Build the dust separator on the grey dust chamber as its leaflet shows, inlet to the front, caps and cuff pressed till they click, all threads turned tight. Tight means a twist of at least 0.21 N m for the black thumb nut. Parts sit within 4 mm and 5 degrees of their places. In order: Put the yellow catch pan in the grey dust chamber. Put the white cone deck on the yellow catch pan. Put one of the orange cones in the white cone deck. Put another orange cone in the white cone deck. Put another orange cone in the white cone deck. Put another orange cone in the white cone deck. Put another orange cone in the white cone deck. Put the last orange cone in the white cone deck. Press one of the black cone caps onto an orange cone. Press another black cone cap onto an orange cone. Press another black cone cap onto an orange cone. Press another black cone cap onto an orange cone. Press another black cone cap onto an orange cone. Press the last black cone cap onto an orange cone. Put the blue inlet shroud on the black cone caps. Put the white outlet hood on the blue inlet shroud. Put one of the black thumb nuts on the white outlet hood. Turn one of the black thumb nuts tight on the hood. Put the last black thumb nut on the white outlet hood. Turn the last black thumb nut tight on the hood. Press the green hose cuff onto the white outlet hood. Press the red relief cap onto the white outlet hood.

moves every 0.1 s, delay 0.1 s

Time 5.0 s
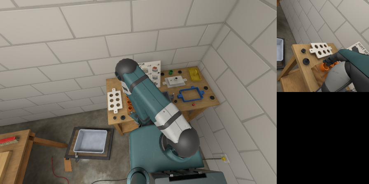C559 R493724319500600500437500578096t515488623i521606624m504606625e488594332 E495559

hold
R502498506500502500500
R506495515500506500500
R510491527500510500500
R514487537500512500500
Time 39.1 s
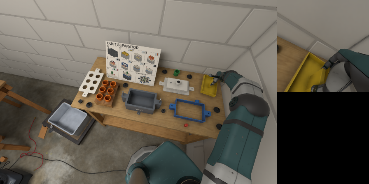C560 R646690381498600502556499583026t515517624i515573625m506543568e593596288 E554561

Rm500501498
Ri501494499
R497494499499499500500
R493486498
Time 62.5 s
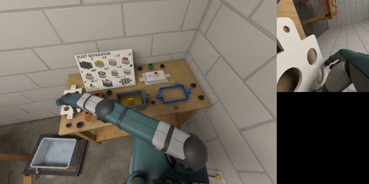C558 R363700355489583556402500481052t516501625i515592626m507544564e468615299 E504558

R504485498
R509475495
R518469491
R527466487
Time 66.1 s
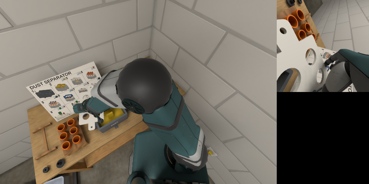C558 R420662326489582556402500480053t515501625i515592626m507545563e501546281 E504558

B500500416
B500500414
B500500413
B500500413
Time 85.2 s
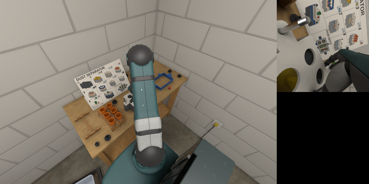C548 R494689418538587533433501574053t515501625i515592626m507545563e501561345 E456548

hold
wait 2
R501501500500500500500t500507501i501493501
Rt501500500i501500500
Rt500498500i500502500
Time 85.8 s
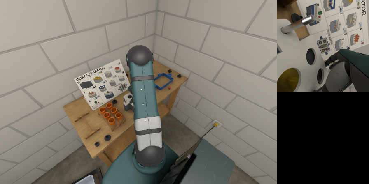C548 R494690418538587533433501574053t515501625i515593626m507545563e501562346 E456548

Rt500496500i500504500
Rt500493500i500507500m500499503
Rm500499506
hold
Rm500500506
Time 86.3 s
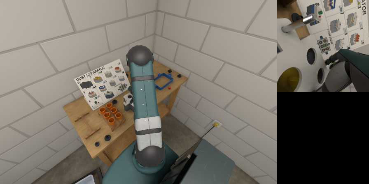C548 R494690418538587533433501574064t515494625i515601625m507544565e501562346 E456548

Rm500500506
Rm500499505
hold
hold
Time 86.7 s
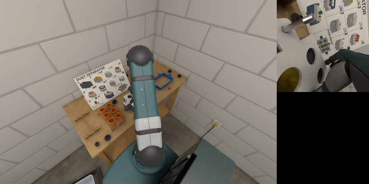C548 R494690418538587533433501574065t515493625i515601625m507544573e501562346 E456548

R499489499m500500501
R497478497500499500500
R487470489500497500500
R475469480500494500500t500499500
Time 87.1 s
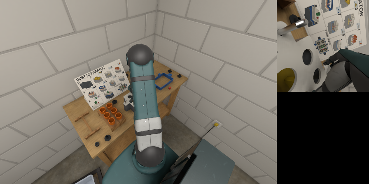C548 R493686417538586533433501574064t515493625i515601625m506543574e501559343 E456548

R465473473500491500500
R460478468500490500500
R457483465500488500500
R455486464499487500500
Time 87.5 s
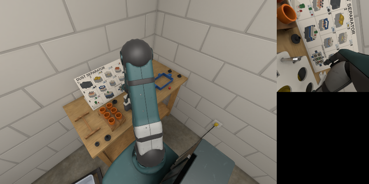C548 R481675407534586538425501566065t515492624i515601625m506543574e497549331 E456548

R453488463499487500500
R453490463499487500500
R454491462500486501500
R455491460500486501500
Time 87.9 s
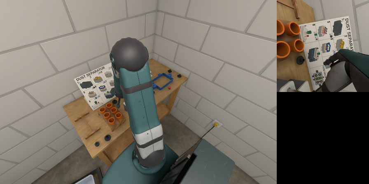C548 R462669393527586543414501551065t515492624i515601625m506543574e493544320 E456548

R456490458499486500500
R458490457499485500500
R460491455500485500500
R461491453500485501500
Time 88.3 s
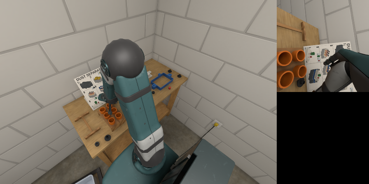C548 R445665377518586547405502533065t515492624i515601625m506543574e490541310 E456548

R463491451499485501500
R464491450499485500500
R466491449499484500500
R468491447499484500500
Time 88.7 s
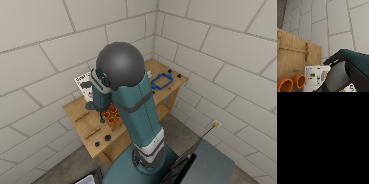C548 R430661358507586550401501512065t515492624i515601625m506543574e490539301 E456548

R471491446499484501500
R473491445499484501500
R474492444499484501500
R475492444499484500500
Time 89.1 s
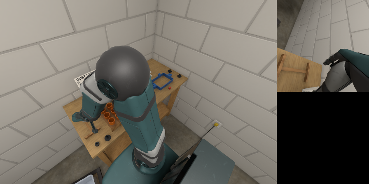C548 R418657337496586550401501489065t515492624i515601625m506543574e493537294 E456548

R475493443499484500500
R475494443499484500500
R476497443499484500500
R477500443499484500500
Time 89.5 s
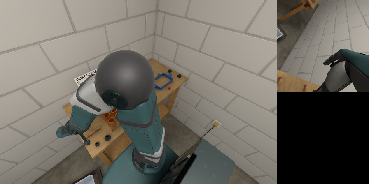C548 R408654316485586548405502468065t515492624i515601625m506543574e494536289 E456548

R479505447499486501500
R482510454499488501500
R487514468499492501500
R493516481499496500500
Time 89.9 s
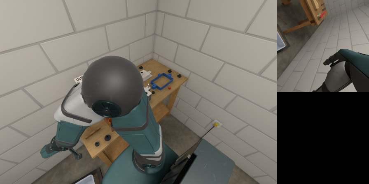C548 R399656296476586544413501450065t515492624i515601625m506543574e488538286 E456548

R497511490499498500500
hold
hold
hold
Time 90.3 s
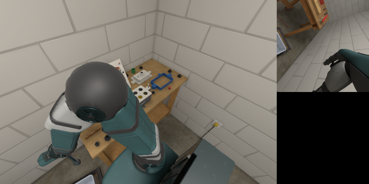C548 R398660291474587543415501447065t515492624i515601625m506543574e483539285 E456548

hold
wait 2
Rt500499500i501501500m499501512
Rt500498499i504503499m498510531
Rt500496499i505504499m498538547
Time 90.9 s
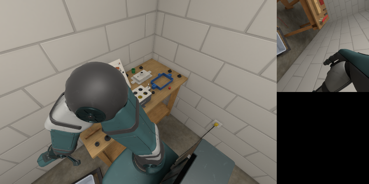C548 R397660291474587543415501447066t515491624i516602625m506543581e483539285 E456548

Ri505504499m498559538
Rm500546521
Rm500528503
Rm500513499
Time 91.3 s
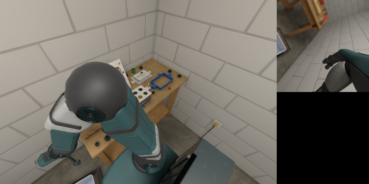C548 R397660291474587543415501447096t515488623i521604625m504597626e483539285 E456548

Rm500508499
B500500499
B500500494
B500500487
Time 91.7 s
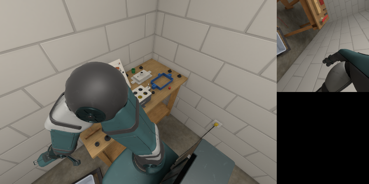C548 R397660291474587543415501447096t515488623i521604625m504606625e483539285 E456548

B500500479
R500500501 B500500472
B500500466
R500500501500500500500 B500500459
